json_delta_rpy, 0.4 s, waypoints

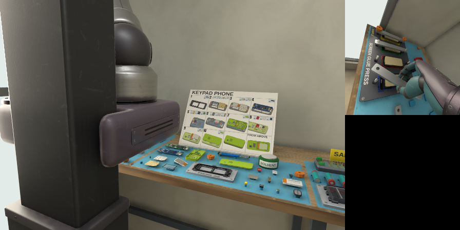R 403 463 892, 0 -1 -100, 53 85 -1, 19, tips 14 29 125, 24 62 125, 6 63 125, -10 43 56, -22 42 51. Base. Camera -334 -307 1130, 89 43 -17, 44 -90 2

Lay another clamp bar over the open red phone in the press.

{"arm": {"position": {"x": 14.0, "y": 76.7, "z": -2.7}, "rotation": {"roll": 0.4, "pitch": 0.0, "yaw": 25.5}, "grip": 0.04, "thumb": {"thumb_x": 2.3, "thumb_y": 21.4, "thumb_z": -6.6}, "index": {"index_x": -1.8, "index_y": -10.6, "index_z": -3.7}, "middle": {"middle_x": -0.5, "middle_y": -9.9, "middle_z": -4.0}, "ring": {"ring_x": -0.3, "ring_y": -0.6, "ring_z": 0.2}, "little": {"little_x": 0.4, "little_y": 0.0, "little_z": 0.0}}, "base": {"forward": 0.0, "left": -0.1, "turn_left": 0.0}}
